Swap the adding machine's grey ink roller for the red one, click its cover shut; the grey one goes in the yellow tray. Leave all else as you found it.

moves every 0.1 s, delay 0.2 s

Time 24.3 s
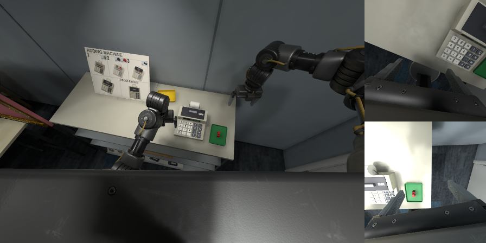C562 R580656363500600500600500501110e616561321 L478667334500600500600500501110e449638266

hold
B500500496
B500500486
B500500473
R502500499 B500500460
B500500448
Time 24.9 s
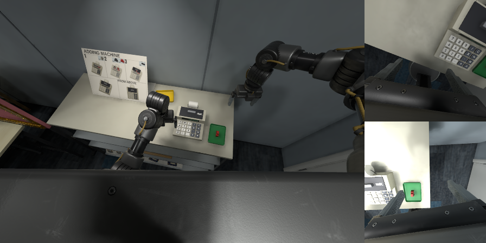C562 R580656363500600500600500501110e615561322 L478667334500600500600500501110e449638265

R503500499 L502499500 B500500439
L502499500 B500500433
B500500427
B500500425
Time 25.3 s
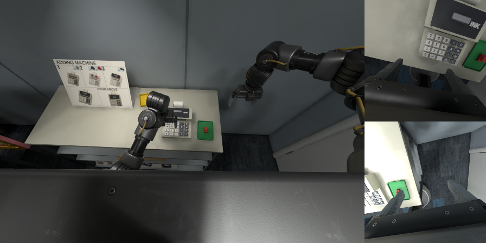C562 R581656363500600500600500501110e613561324 L478667334500600500600500501110e448638265

R500500499 B500500427
L500500499 B500500430
B500500435
B500500443
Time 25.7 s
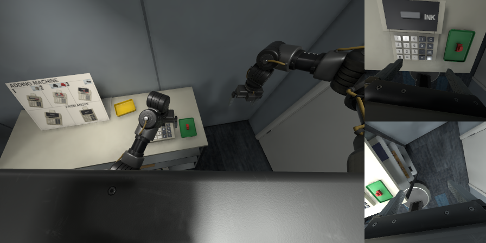C562 R581656363500600500600500501110e614561324 L478667334500600500600500501110e448638265

B500500454
R498499500 B500500466
L498500500 B500500479
hold
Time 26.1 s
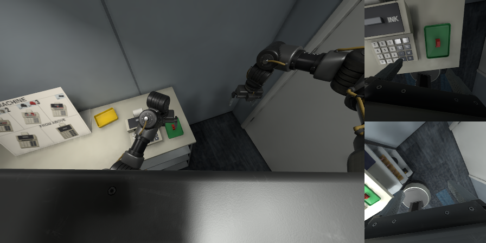C562 R581656363500600500600500501110e615561323 L478667334500600500600500501110e448638266

R497500501 L497500500
R498500501
hold
L501500500
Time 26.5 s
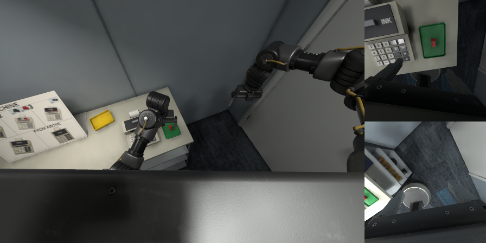C562 R580656363500600500600500501110e616561321 L478667334500600500600500501110e449638266

hold
hold
hold
L499500500500499500495
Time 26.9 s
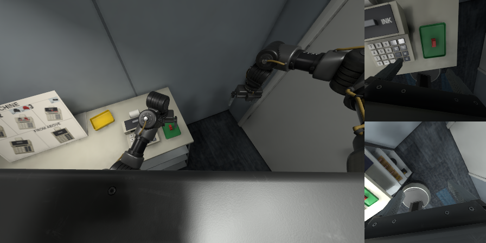C562 R580656363500600500600500501110e616561321 L478667334500600500600500501110e449638266

L494500502500493500500
L489500504500486500487
L483501506500478500500
L478501508500473500491
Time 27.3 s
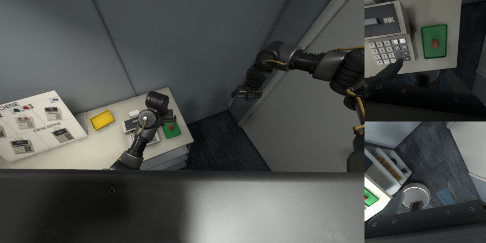C562 R580656363500600500600500501110e616561321 L476667334500600500600500507102e448638266

L476501509500470500500
L476501509500470500492
L477501508500470500500
L476501508500470500491
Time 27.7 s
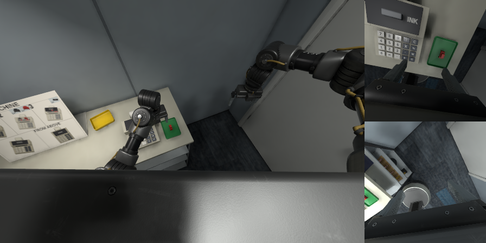C562 R580656363500600500600500501110e616561321 L468668337500600500590500544081e444638268

L476501508500470500500
L476500509500470500492
L476500509500469500500
L476501508500469500492
